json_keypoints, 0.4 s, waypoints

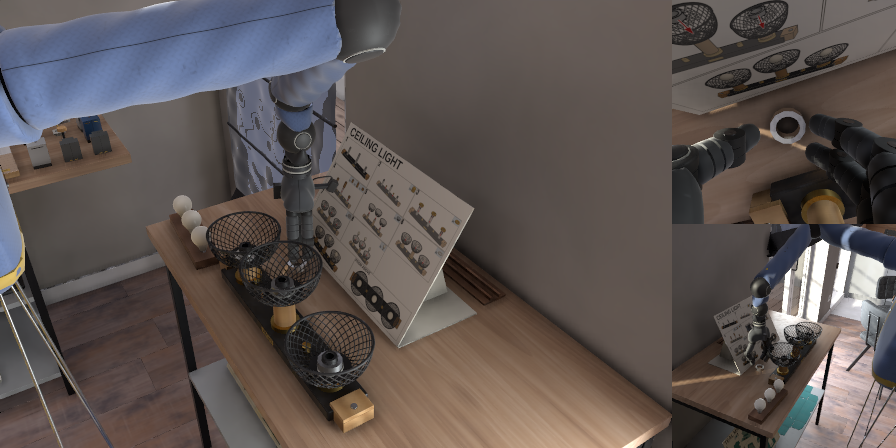R 688 -45 57, -4 0 -100, -39 -92 2, 45, tips 0 -35 177, 15 33 178, -15 33 178. Base. Camera 178 -1085 877, 42 72 -55, 86 -51 -2
{"arm": {"points": [692.8, -44.8, 176.5, 700.8, -15.4, 56.0, 675.2, -75.0, 57.2], "thumb": [0.0, -34.5, 176.6], "index": [15.2, 33.0, 177.9], "middle": [-15.2, 32.7, 178.0]}, "base": [0.0, 0.0, 0.000]}

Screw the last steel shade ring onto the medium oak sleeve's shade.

{"arm": {"points": [685.9, -45.1, 142.9, 694.2, -15.6, 22.4, 668.4, -75.3, 23.6], "thumb": [0.0, -34.6, 176.6], "index": [15.2, 32.5, 177.8], "middle": [-15.2, 32.6, 177.9]}}
